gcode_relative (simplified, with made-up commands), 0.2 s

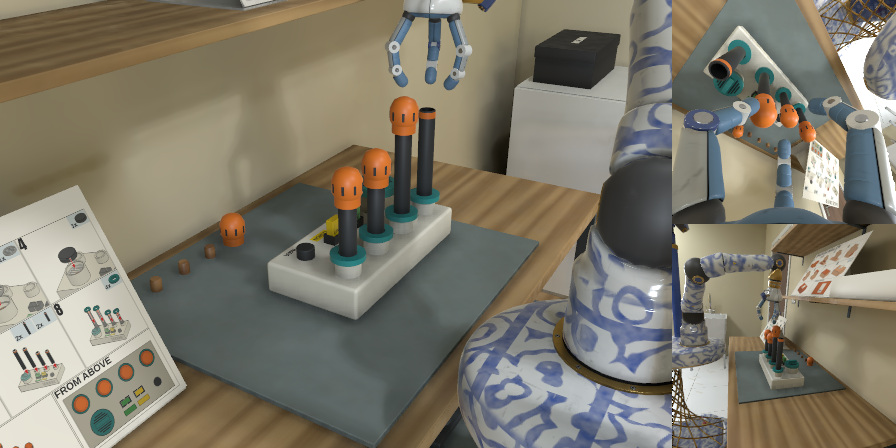R 441 -252 1153, -4 16 -99, -33 93 16, 64, tips 0 -40 147, 34 20 146, -35 20 146. Base. Camera -24 709 1433, 50 -74 -45, -84 -55 -2

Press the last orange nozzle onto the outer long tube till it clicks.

G91 G1 X-0.5 Y-0.1 Z0.2 A0.0 B0.0 C0.0 S64.2
